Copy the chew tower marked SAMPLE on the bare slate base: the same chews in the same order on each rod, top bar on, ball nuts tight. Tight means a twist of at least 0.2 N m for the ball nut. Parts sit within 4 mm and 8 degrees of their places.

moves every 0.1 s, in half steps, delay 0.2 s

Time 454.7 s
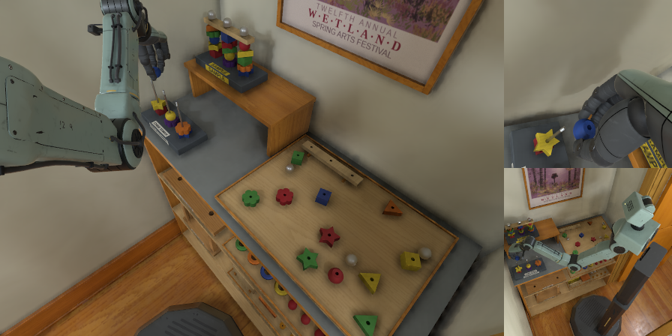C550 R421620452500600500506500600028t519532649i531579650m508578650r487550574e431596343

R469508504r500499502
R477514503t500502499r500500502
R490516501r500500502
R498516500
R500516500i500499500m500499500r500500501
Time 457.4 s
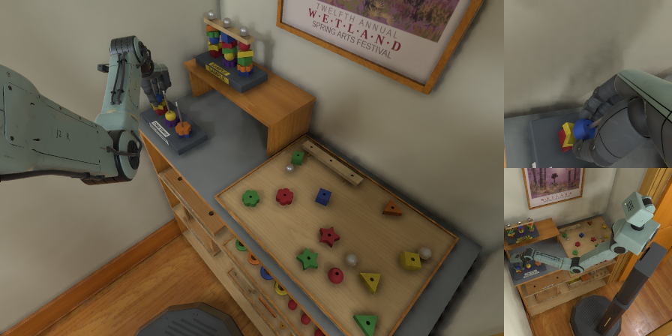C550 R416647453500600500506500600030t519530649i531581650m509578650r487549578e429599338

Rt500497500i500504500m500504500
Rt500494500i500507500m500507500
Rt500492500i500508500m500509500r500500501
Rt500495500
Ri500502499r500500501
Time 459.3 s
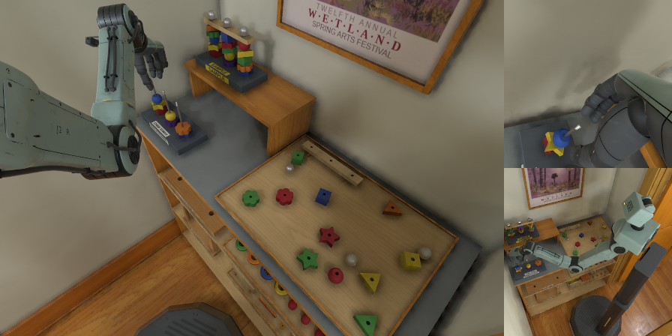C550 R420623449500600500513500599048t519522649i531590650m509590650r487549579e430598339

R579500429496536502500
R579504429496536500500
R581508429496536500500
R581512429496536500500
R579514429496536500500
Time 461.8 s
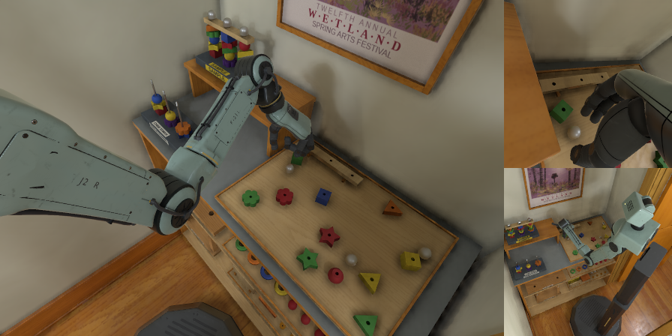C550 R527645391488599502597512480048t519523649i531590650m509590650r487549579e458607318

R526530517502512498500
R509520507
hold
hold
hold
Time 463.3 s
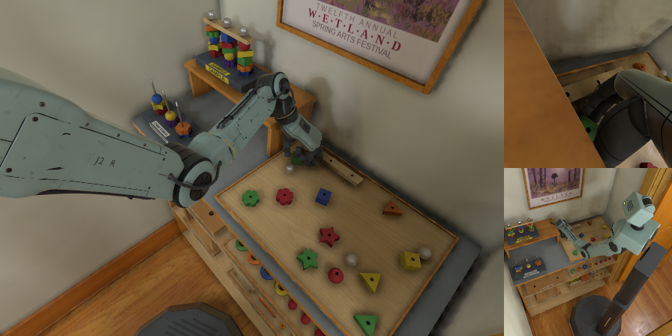C550 R536662397488599504594512468048t519522649i531590650m509590650r487549579e466600328

Rt501504499i500499500m500497499
Rt501508499i500496500m500494499
Rt500507500
Rt500504500i500496500m500495500
Rt500503500i500496500m500496500
Rt500504500i500496500m500496500
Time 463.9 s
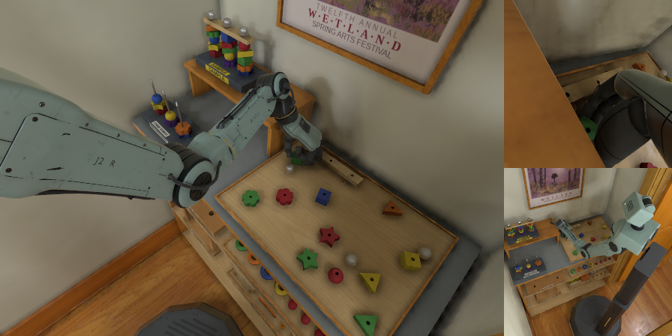C550 R536662397488599504594512468036t519530649i531585650m509584649r487549579e466600328

Ri500496500m500499500
Rt500499500i500496500m500501500
Rt500504499i500499500m499498500
Rt501513497i499496499m499493498r500500498
Rt502522494i499492498m499490497r500500496
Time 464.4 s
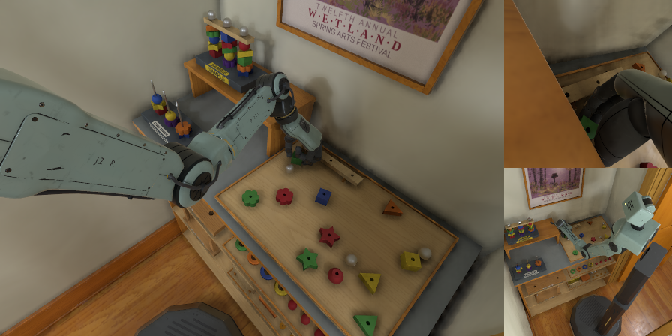C550 R536662397488599504594512468033t519530649i531581650m509582650r487549579e466600328

Rt502523493i499490497m500489496
R500498500i499489497r500500497
R500480500m500488496r500500497
R500456500r500500497
R494432501500498500500r500501497
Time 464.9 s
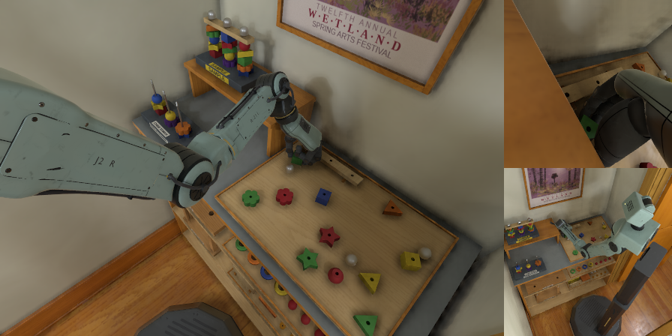C550 R536662397488599504594512468029t520534648i531581650m508581650r487549575e466600328

R485418504498494500500r500501497
R473412507498490500500
R458412511500486500500r500501497
R444418514500482502500
R434426516498478502500
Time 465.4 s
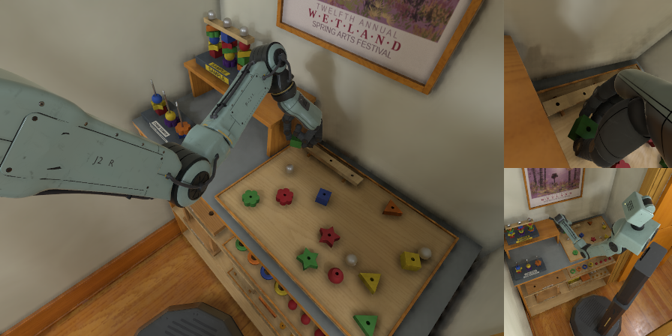C550 R531639398489599504596512475029t520534648i531581650m509581650r487550570e464601328

R425434519498474500500t501521494r500501498
R419442521500472500500
R408450526500470502500
R406458525500470502500
R404468525500468500500
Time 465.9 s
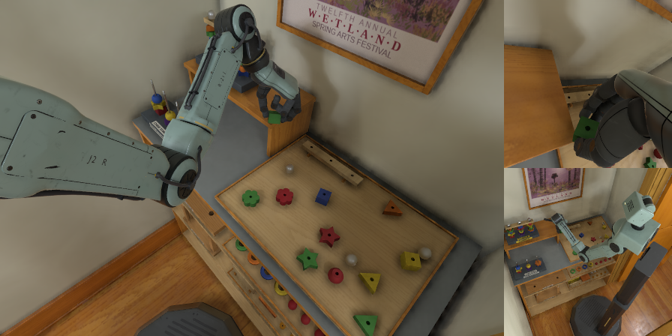C550 R510621403489599501599511498029t519534648i531582650m509582650r487551567e456602329

R403476523502466500500
R403486523502466500500
R403494523500466502500
R400502525498466504500
R400510527496468504500
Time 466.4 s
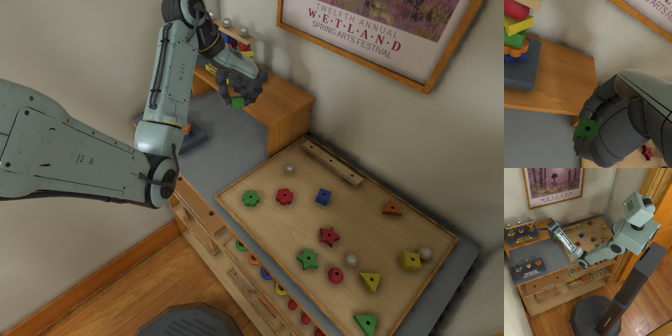C550 R486615409490600499596510526029t519534648i531582650m509582650r487551567e448604329

R400512527498468502500
R402512525500468502500t503520494m499487495
R409510520500470502500
R419508519500474502500
R438508517500480502500
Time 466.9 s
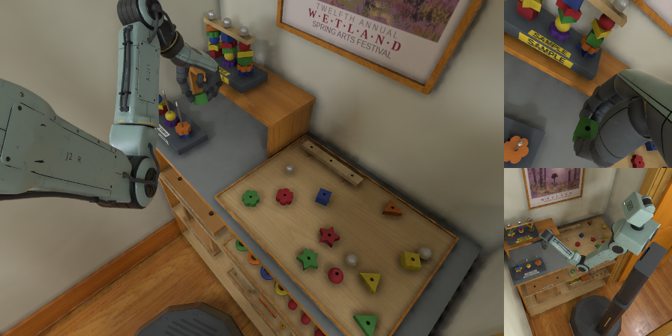C550 R456618416491599493582512556029t520534648i531582650m508581650r487551567e437605328

R456506511500484502500
R477502505
R494500501
hold
hold
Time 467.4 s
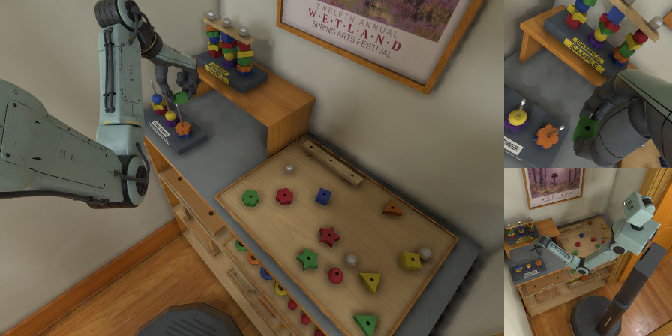C550 R446619418491599491575512565029t520534648i531582650m508581650r487551567e434605328

R502500500505500505500
R502500498511500507500
R502500496515500510500
R503500494515500510500
R502500496515500510500
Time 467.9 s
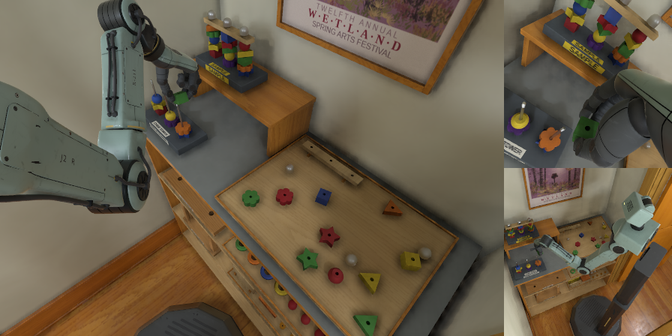C550 R446619418486599499574511566029t520534648i531582650m508581650r487551567e436607324

R500502496513500510500
R500500498513500510500
R502502498515500510500
R502500496515500510500
R503502494515500510500
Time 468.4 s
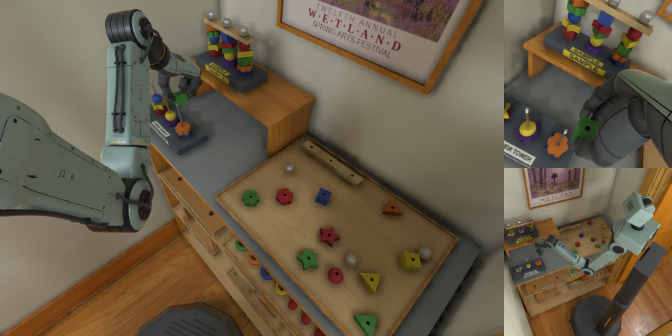C550 R446619418478597511573509568029t520534648i531582650m508581650r487551567e437610318

R502500496515500510500
R502502498513500510500
R500502498513500510500
R500502498511500507500
R500500498507500505500
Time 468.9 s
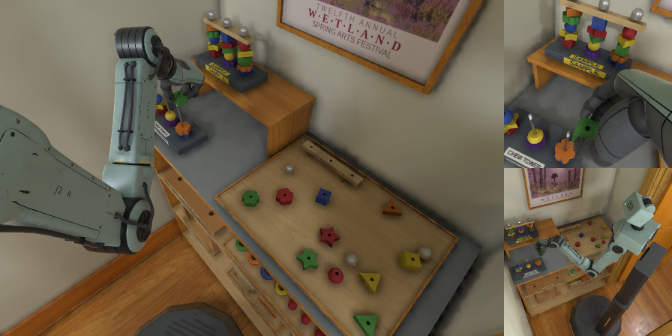C550 R446619418468592524572507569029t520534648i531582650m508581650r487551567e438613308

hold
hold
hold
R505500495
R509498489
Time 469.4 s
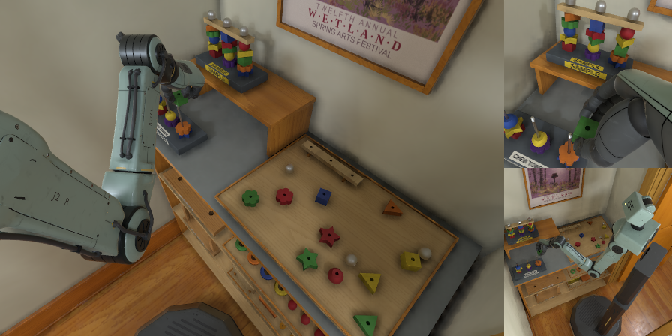C550 R446619418466590527572506569029t520534648i531582650m508581650r487551567e439613305

hold
R502500496
hold
hold
R488502517
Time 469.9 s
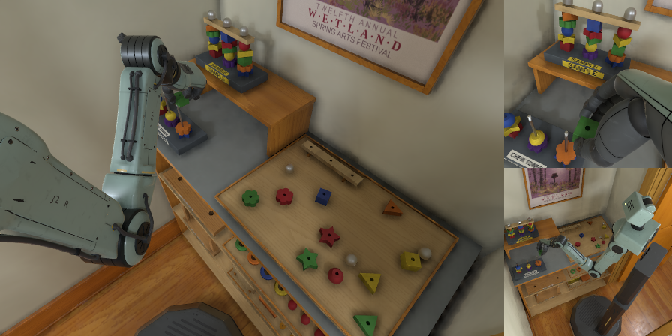C550 R447619416466590527572506569029t520534648i531582650m508581650r487551567e439613304

R474504529
R472508531
R479512526500502500500
R488516513
R496516502
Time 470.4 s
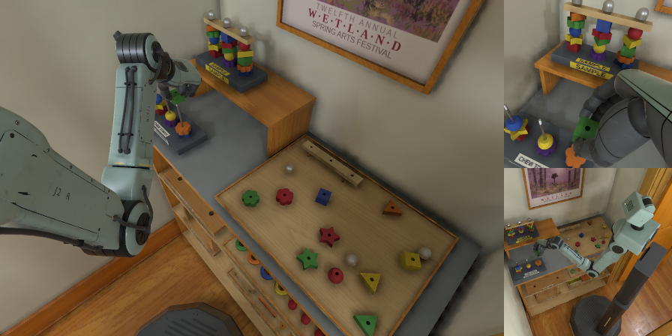C550 R443621422466590527572506569029t520534648i531582650m508581650r487551567e438613308

R500516498
R502516498
R502510500
hold
hold
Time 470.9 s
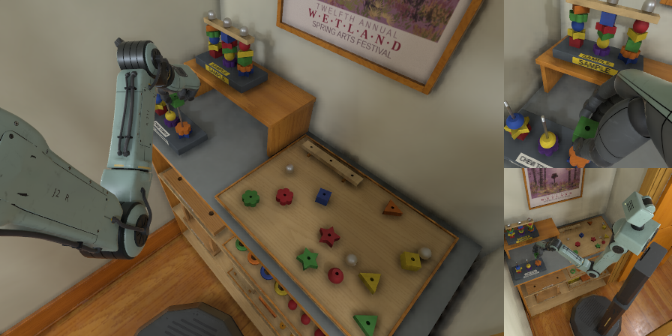C550 R442625423466590527573506569029t520534648i531582650m508581650r487551567e437613307

Rt502519495i499488497m499487495
R500502500
R500516500
R500536500
R500552500
R500562500
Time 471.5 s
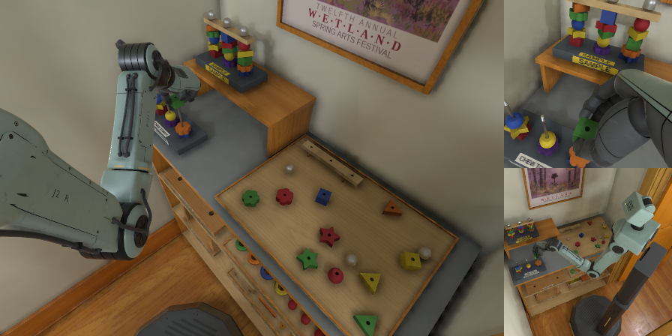C550 R442628423466590528573506569029t520533648i531581650m508581650r487551567e437613305

R500566498
R500560498
R500550498
R500536500
R500518500
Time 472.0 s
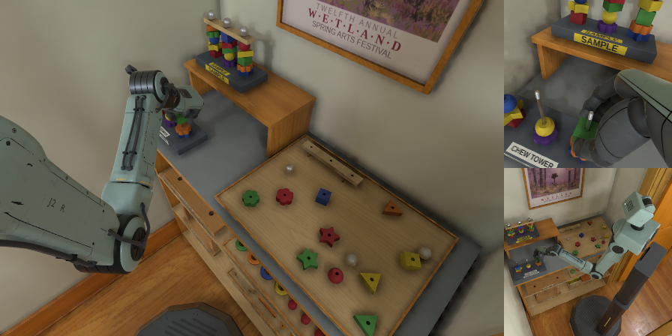C550 R442644423466590527572506569029t520533648i531581650m508580650r487551567e437614300

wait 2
R500502500t501511498i499495499m500494498
Rt499500500i500499500m500499500
Rt500499500i500501500m500501500
hold
Rt500500499i500501500m500501500
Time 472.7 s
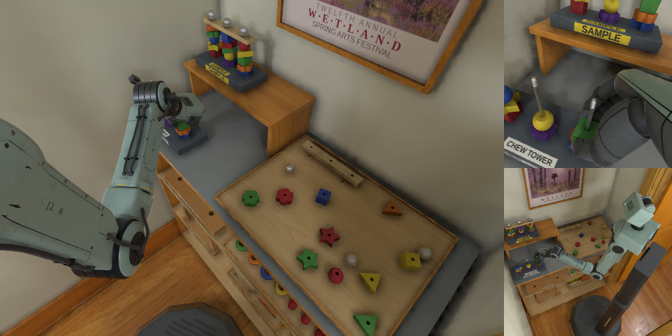C550 R442648423467590528573506569031t520531649i531581650m508581650r487551567e437614299

Ri500501500m500502500
Rt500497500i500504500m500505500
Rt500497500m500506500
Ri500502500
Rt500499500m499504501
Rt500499500m500501501r500499502
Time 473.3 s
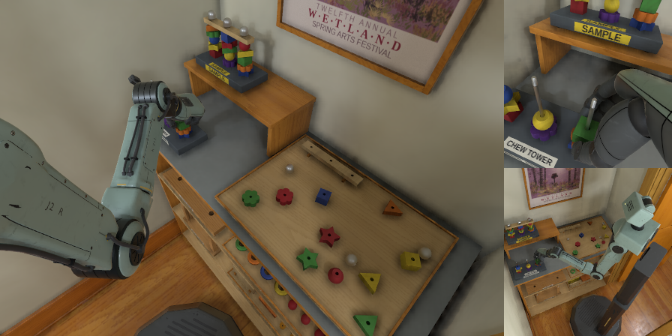C550 R442648423467590528573506569039t520527648i531586650m508586649r487551567e437614299

Rm500499500r500498506
R500486500m500498500
R500464500r500499507
R500438500r500499507
R500416500r500499506
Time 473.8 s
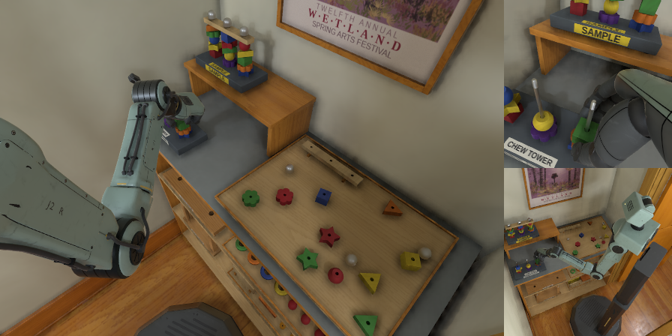C550 R442646423466590528573506568040t520527648i531586650m508586649r487549572e437614299

R509410489498500498500
R526418471496500498500
R544444449494502497500
R559482428494502497500
R566508417494502497500
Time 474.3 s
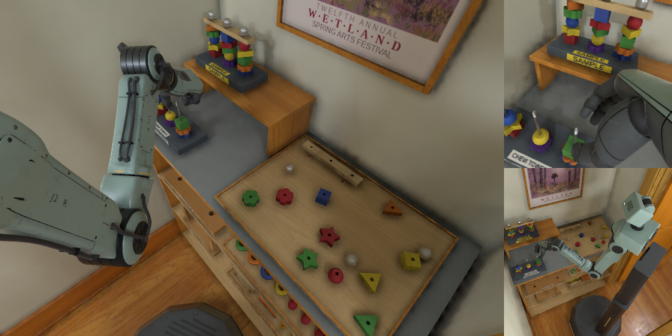C550 R445625419468591527573505568040t520527648i531586650m508586650r487548579e438614304

R568516415493504495500
R568516417493504495500
R568518419493504495500
R568518417493504495500
R568516417493504495500
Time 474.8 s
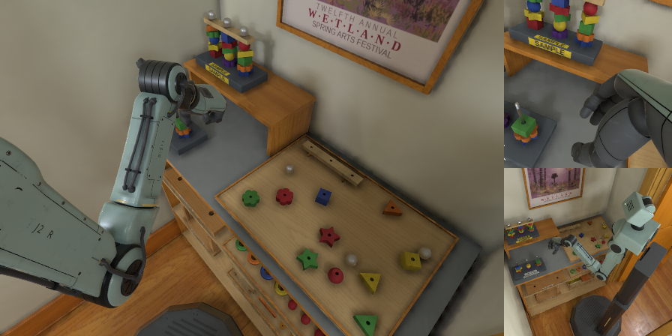C550 R466627394472593523576507565040t520527648i531586650m508586650r487548579e438616287

R568516417493504495500
R568516417493504495500
R568516417493504495500
R568516417491504495500
R568516419491504495500
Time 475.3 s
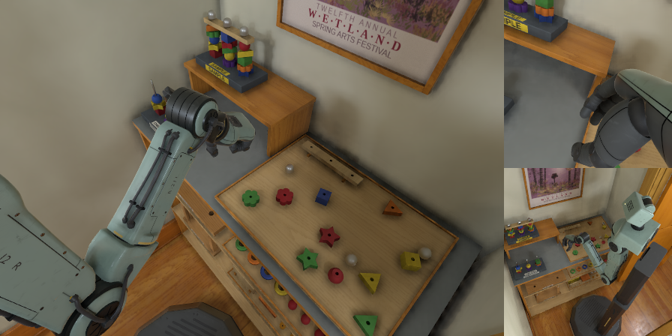C550 R483631373476595519578507562040t520527648i531586650m508586650r487548579e433616278

R568516419493504495500
R568518417493504495500
R568518417493504493500
R566516417493504493500
R568516417491506495500
